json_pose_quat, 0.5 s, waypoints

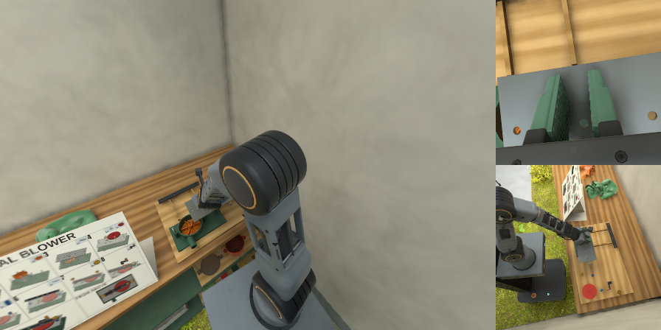R 479 74 162, 68 2 -73, 9 -99 6, 21. Base. Camera 12 125 737, 64 -37 -67, -50 -87 0
{"arm": {"position": [0.479, 0.074, 0.162], "rotation": [0.013, 0.929, 0.056, 0.366], "gripper": 0.021}, "base": [0.000, 0.000, 0.000]}

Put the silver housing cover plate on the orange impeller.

{"arm": {"position": [0.461, 0.079, 0.154], "rotation": [-0.016, 0.928, 0.058, 0.368], "gripper": 0.000}}
